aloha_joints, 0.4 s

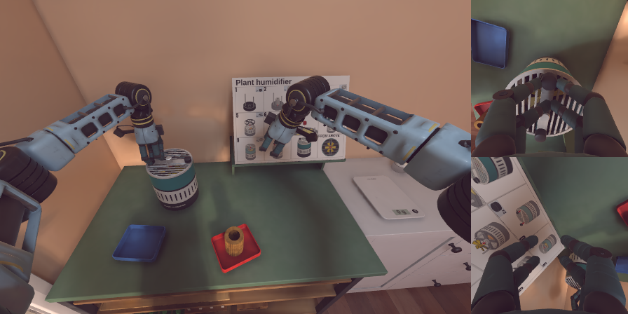R joints 102 6 -94 58 -85 66 58, 632 54 1086, 37 31 -88, -93 14 -34, 32, tips 19 -24 131, 19 24 131, -19 24 131, -19 -24 131. L joints 86 58 -76 69 -96 98 37, 543 430 1016, 0 -1 -100, 89 46 0, 18, tips 18 16 130, 19 -18 131, -19 -4 127, -19 7 128. Torso joints 713. Base. Head 16 39. Camera 137 25 1424, 75 22 -63, 28 -96 0
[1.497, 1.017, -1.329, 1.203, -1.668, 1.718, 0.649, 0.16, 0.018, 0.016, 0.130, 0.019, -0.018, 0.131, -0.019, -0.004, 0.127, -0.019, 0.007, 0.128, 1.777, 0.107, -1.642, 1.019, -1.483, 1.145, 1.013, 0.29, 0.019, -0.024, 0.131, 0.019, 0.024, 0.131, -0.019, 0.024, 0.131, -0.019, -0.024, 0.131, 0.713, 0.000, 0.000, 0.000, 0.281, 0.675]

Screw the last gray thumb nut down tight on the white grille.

[1.518, 1.099, -1.376, 1.315, -1.629, 1.700, -0.372, 0.03, 0.018, 0.004, 0.126, 0.019, 0.003, 0.123, -0.019, 0.004, 0.123, -0.019, -0.001, 0.124, 1.777, 0.102, -1.642, 1.011, -1.482, 1.146, 1.011, 0.29, 0.019, -0.024, 0.131, 0.019, 0.024, 0.131, -0.019, 0.023, 0.131, -0.019, -0.023, 0.131, 0.712, 0.000, 0.000, 0.000, 0.281, 0.675]
